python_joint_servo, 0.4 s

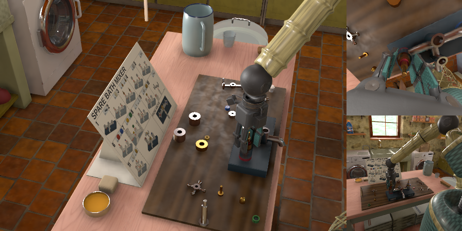R joints 153 -2 27 110 -14 -46 88, 641 17 975, 0 0 -100, -80 -60 0, 41. Torso joints 516. Base. Camera 796 1008 1925, 6 -75 -65, -100 -7 0
arm.servo_j([2.673, -0.029, 0.470, 1.916, -0.249, -0.808, 1.535])
arm.gripper.move(0.041)
torso.move(0.516)
base.move(0.000, 0.000, 0.000)

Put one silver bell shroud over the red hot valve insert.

arm.servo_j([2.711, -0.002, 0.490, 1.896, -0.257, -0.872, 1.527])
